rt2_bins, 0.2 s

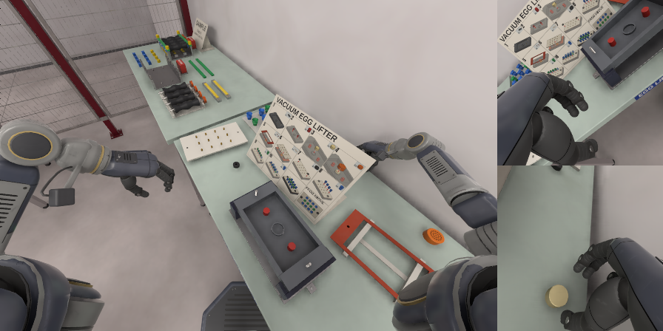R 592 -466 68, 0 0 -100, 96 28 0, 52, tips 15 13 124, 24 80 126, 6 80 126, -10 40 66, -21 39 60. L 356 238 254, 0 0 -100, -43 91 0, 38, tips 15 -20 125, 24 -73 125, 6 -74 125, -10 -40 66, -21 -39 60. Base. Head 0 52. Camera 108 -1 675, 61 0 -79, 0 -100 0

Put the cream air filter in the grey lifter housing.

0 128 129 110 128 128 128 117 128 128 128 128 128 128 128 128 128 128 128 128 128 128 128 128 128 128 128 128 128 153 128 128 128 128 128 128 128 128 128 128 128 128 128 128 128 128 128 128 128 128
